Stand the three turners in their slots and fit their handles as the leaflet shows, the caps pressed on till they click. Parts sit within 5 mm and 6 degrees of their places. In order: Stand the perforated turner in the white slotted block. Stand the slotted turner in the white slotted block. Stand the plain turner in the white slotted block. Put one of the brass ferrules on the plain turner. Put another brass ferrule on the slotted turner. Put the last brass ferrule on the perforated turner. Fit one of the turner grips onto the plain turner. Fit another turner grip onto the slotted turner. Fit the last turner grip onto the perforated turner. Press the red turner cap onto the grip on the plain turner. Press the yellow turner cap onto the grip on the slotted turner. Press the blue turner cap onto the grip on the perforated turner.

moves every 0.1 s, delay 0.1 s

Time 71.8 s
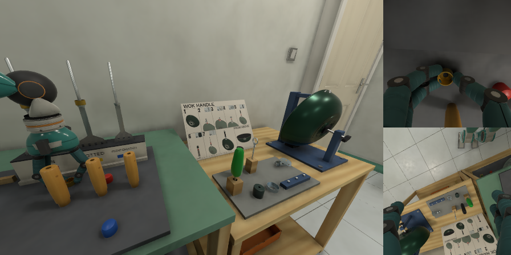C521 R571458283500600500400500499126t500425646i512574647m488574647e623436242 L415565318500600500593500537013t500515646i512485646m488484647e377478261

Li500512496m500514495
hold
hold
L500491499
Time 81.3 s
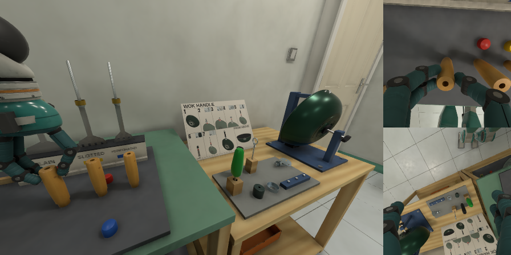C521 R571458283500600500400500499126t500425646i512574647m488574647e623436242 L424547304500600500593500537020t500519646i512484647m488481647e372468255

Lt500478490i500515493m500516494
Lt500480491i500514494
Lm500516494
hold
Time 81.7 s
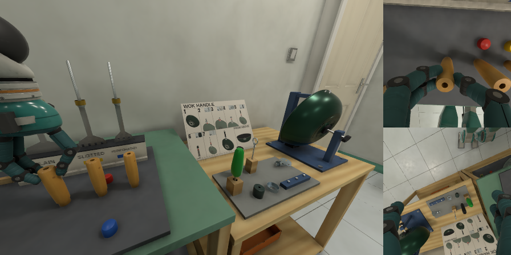C521 R571458283500600500400500499126t500425646i512574647m488574647e623436242 L424547304500600500593500537015t500516645i512486646m488482646e372468255

hold
L500490500
L499478500
L497464502
L494455505
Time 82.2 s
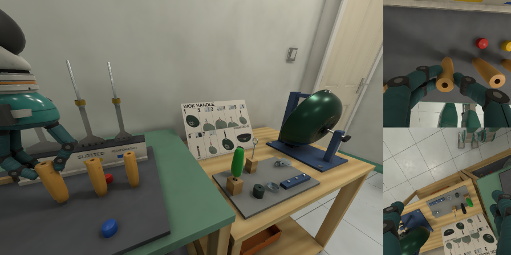C521 R571458283500600500400500499126t500425646i512574647m488574647e623436242 L424542304500600500593500537015t500516645i512486646m488482646e372466254

L488451509
L483451512
L481451513
L481451513
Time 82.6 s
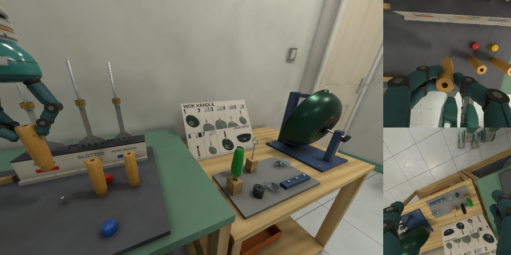C521 R571458283500600500400500499126t500425646i512574647m488574647e623436242 L418519308500600500593500537015t500516645i512486646m488482646e371457250

L482452512e503485499
L482452511e504485500
L481451510e505485501
L481451510
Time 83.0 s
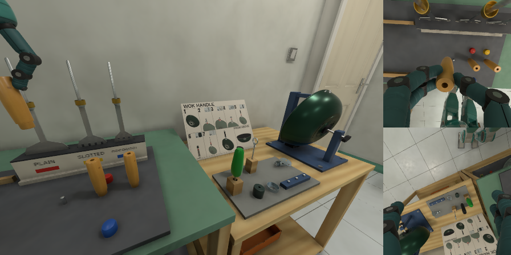C521 R571458283500600500400500499126t500425646i512574647m488574647e623436242 L410498313500600500593500537015t500516645i512486646m488482646e373450250

L480453512
L480454515
L479456519e517480513
L480461521e521474513
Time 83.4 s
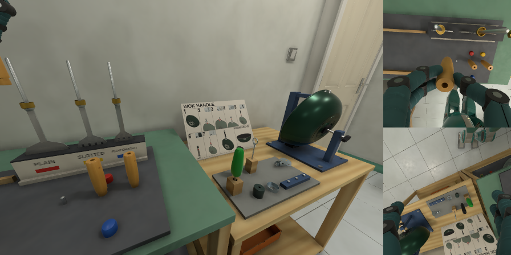C521 R571458283500600500400500499126t500425646i512574647m488574647e623436242 L401477319500600500593500537015t500516645i512486646m488482646e378444255

L484469518e520477510
L488480513e516484509
L493490508e510490505
L497498504e504496501
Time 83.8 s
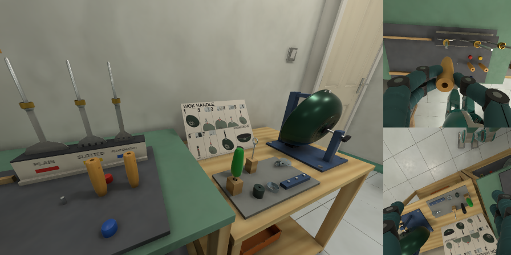C521 R571458282500600501400500499126t500425646i512574647m488574647e623436242 L395466325500600500593500537015t500516645i512486646m488482646e384437258

Le501497499
hold
hold
hold
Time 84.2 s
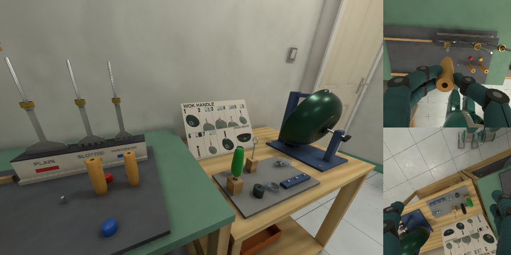C521 R571458283500600500400500499126t500425646i512574647m488574647e623436242 L394465326500600500593500538015t500516645i512486646m488482646e385435258

L498501507
L495503513
L495506512
L497508508
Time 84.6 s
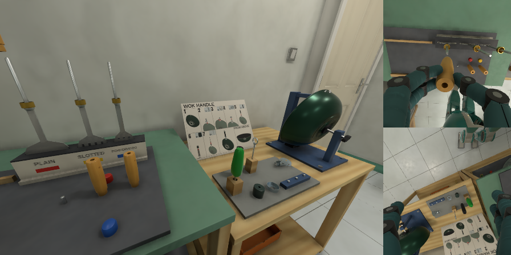C521 R571458283500600500400500499126t500425646i512574647m488574647e623436242 L393466330500600500593500538015t500516645i512486646m488482646e388436262

L498508503
L499508501
L500505500
hold
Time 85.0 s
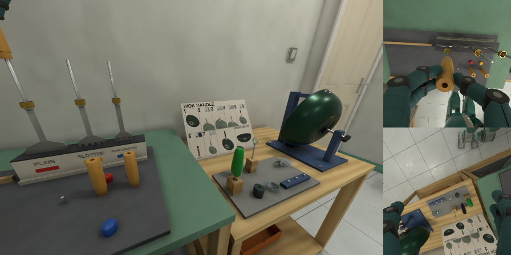C521 R571458283500600500400500499126t500425646i512574647m488574647e623436242 L392469331500600500593500538015t500516645i512486646m488482646e387437262

hold
L500509500i500513495m500517493
L500519501
L500530501
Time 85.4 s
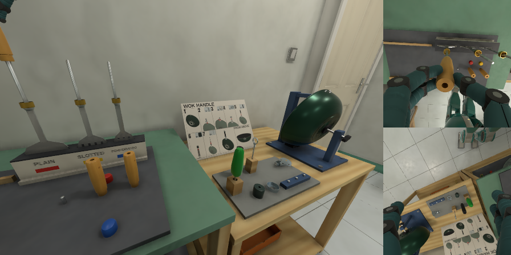C521 R571458283500600500400500499126t500425646i512574647m488574647e623436242 L392472331500600500593501538015t500516645i512486646m488482646e386439261

L500537502
L500541502
L501538501
L501530501
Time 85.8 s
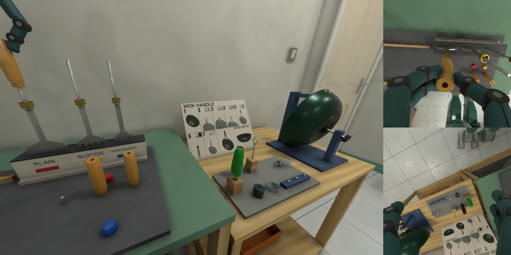C521 R571458283500600500400500499126t500425646i512574647m488574647e623436242 L392488332499600500593501538015t500516645i512486646m488482646e381445260

L500521501t500486494i500510497m500513496
L500511500t500495498i500503499m500504499
Lt500501500i500499500m500499500
Lt500502500i500498500m500498500
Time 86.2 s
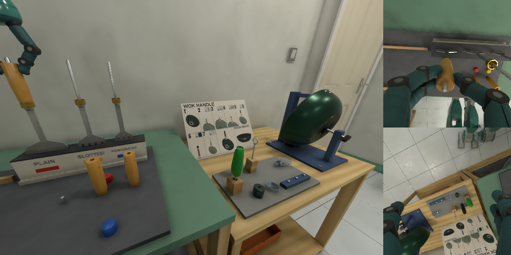C521 R571458283500600500400500499126t500425646i512574647m488574647e623436242 L392496332499600500593501537017t500517645i512485646m488481646e380447260

Lt500503500i500497500m500497500
Lt500504500i500496500m500496500
Lt500509500i500490500m500492500
Lm500494500
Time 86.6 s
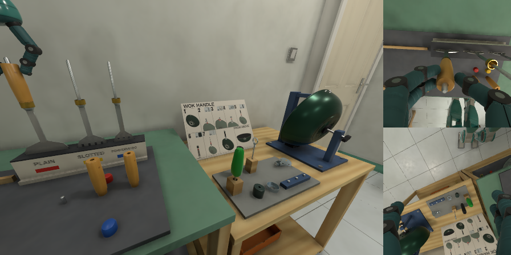C521 R571458283500600500400500499126t500425646i512574647m488574647e623436242 L393496332500600500593500537023t500520645i512482646m488478646e380447259

Lm500497500
Lt500503500
hold
Li500499500
hold
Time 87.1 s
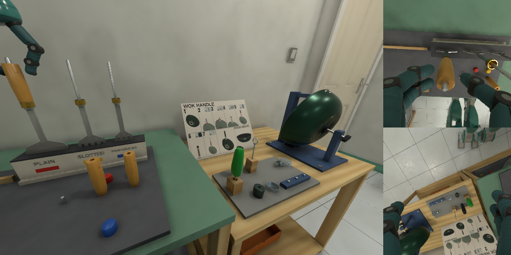C521 R571458283500600500400500499126t500425646i512574647m488574647e623436242 L393496332500600500593500537039t500529645i512473646m488473646e380447259

hold
L503497491
L507495482
L511499475e488494481
L514509472e487497480
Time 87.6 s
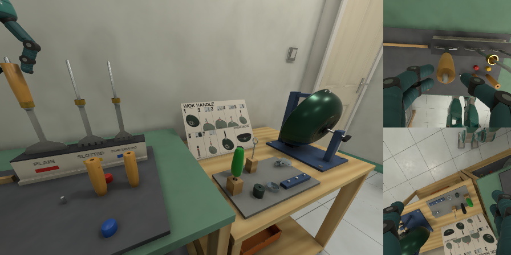C521 R571458283500600500400500499126t500425646i512574647m488574647e623435242 L395494327499600500593500537039t500529645i512473646m488473646e377446254

L519522473e487502481
L525533476e490507488
L532535483e496506497
L536534490
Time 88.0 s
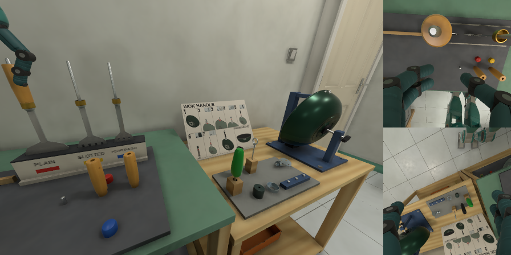C521 R571458283500600500400500499126t500425646i512574647m488574647e623436242 L404505316499600500593501537039t500529645i512473646m488473646e373448249

L540533495
L540533497
L540533497
L540532496
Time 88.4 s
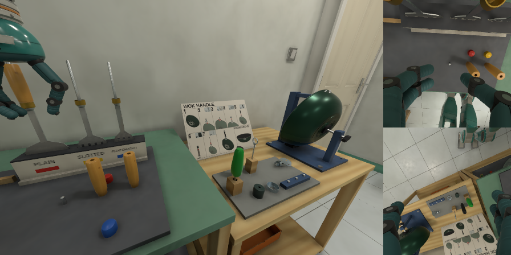C521 R571458283500600500400500499126t500425646i512574647m488574647e623436242 L421520314499600500593501537039t500529645i512473646m488473646e377452257

L539531495
L537530495e516509521
L530524496
L520515497
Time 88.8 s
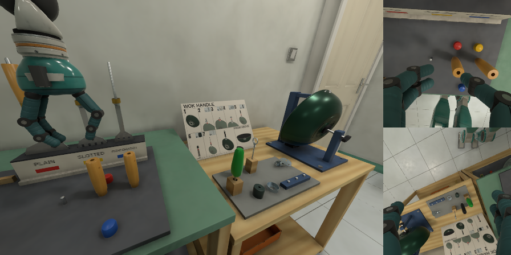C521 R571458283500600500400500499126t500425646i512574647m488574647e623436242 L438533312500600500593501537039t500529645i512473646m488473646e383456266

L510508498
L504504499
hold
hold
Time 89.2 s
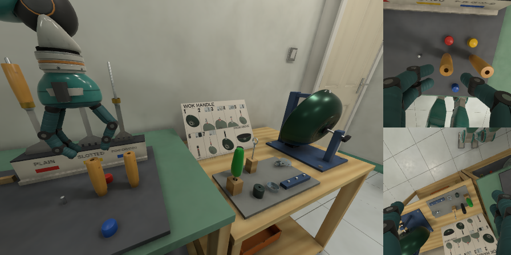C521 R571458283500600500400500499126t500425646i512574647m488574647e623436242 L442536311500600500593500537039t500529645i512473646m488473646e385457268

hold
hold
hold
L499499500
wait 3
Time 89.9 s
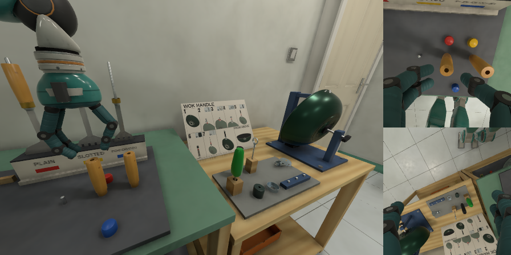C521 R571458283500600500400500499126t500425646i512574647m488574647e623436242 L442536311500600500593500537039t500529645i512473646m488473646e385457268

L500506500
L499512500
L499518499
L500521499
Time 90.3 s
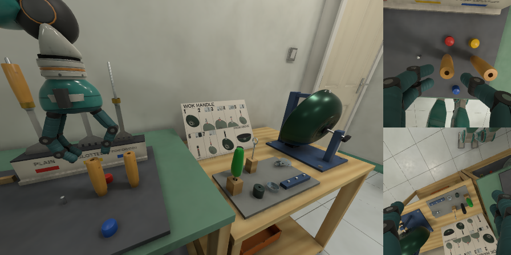C521 R571458283500600500400500499126t500425646i512574647m488574647e623436242 L441540311500600500593500537039t500529645i512473646m488473646e385459268

L500518500
L500513500
L500507500
hold
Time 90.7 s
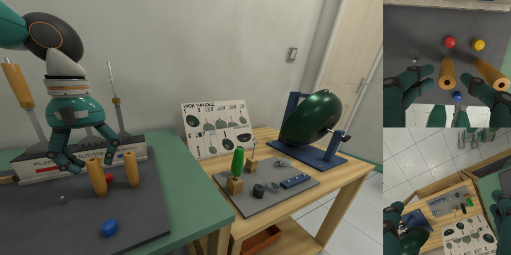C521 R571458283500600500400500499126t500425646i512574647m488574647e623436242 L441546311500600500593500537039t500529645i512473646m488473646e385463269

hold
Lt500497500i500504500m500503500
Lt500496500m500504500
Lt500496500i500504500
Lt500496500i500504500m500504500
Lt500496500i500504500m500504500
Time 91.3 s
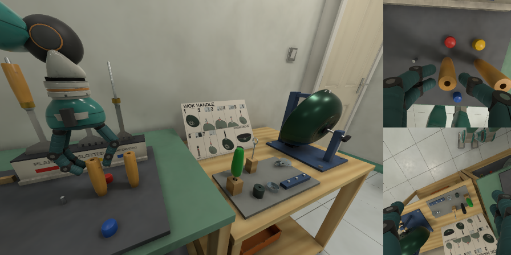C521 R571458283500600500400500499126t500425646i512574647m488574647e623436242 L441546311500600500593500537031t500525645i512477646m488476646e385463269

Lt500496500i500504500m500504500
Lt500496500i500504500m500504500
Lt500496500i500504500m500504500
Lt500496500i500504500m500504500
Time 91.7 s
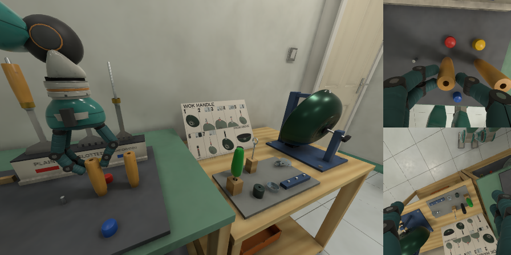C521 R571458283500600500400500499126t500425646i512574647m488574647e623436242 L441546311500600500593500537022t500520645i512481646m488481646e385463269

Lt500501500i500504500m500501500
Lt500497499i500502499m500502499
Lt500488495i500508497m500508497
Lt500484494i500509497m500510497
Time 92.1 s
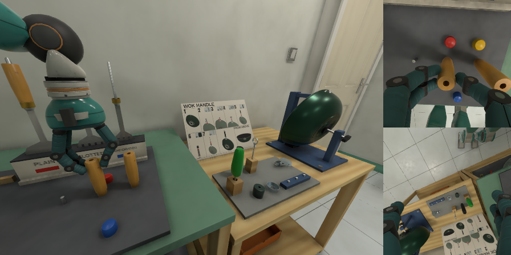C521 R571458283500600500400500499126t500425646i512574647m488574647e623436242 L441546311500600500593500537020t500520645i512483647m488482646e385463269

Li500509497m500510497
Li500510496m500511496
hold
hold
